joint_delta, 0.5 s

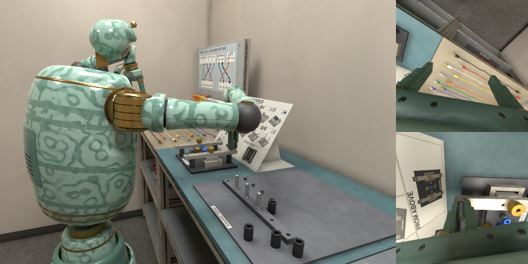R joints 95 38 -79 92 -135 120 108, 549 -199 83, 0 0 -100, -100 9 0, 11. L joints 155 70 -107 128 157 -123 101, 379 298 273, 21 0 -98, -1 100 0, 110. Torso joints 254. Base. Camera -214 -864 388, 63 74 -24, 76 -65 0

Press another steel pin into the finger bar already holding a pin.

R525499498496508520488511 L500501500501500500500500 B500500500
